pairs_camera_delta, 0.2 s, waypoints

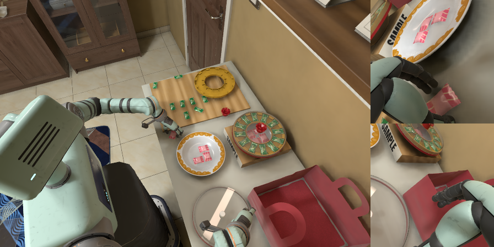R 172 319 706, 5 55 84, 70 -61 36, 81, tips 13 -10 103, 18 89 104, 3 90 105. L -62 51 1090, 4 55 83, -95 -24 21, 45, tips 13 -11 104, 18 -68 105, 3 -68 105. Base. Camera 955, -5 -55 -84

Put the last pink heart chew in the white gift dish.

R: position x=+0 y=+0 z=+0 index index_x=+0 index_y=+0 index_z=+0 | L: position x=+0 y=+4 z=+6 rotation rx=+0.1 ry=+0.0 rz=+0.1 grip=-11 thumb thumb_x=+0 thumb_y=-8 thumb_z=+0 index index_x=+0 index_y=+8 index_z=+0 middle middle_x=+0 middle_y=+8 middle_z=+0 | base forward=+0 left=+0 turn_left=+0.0
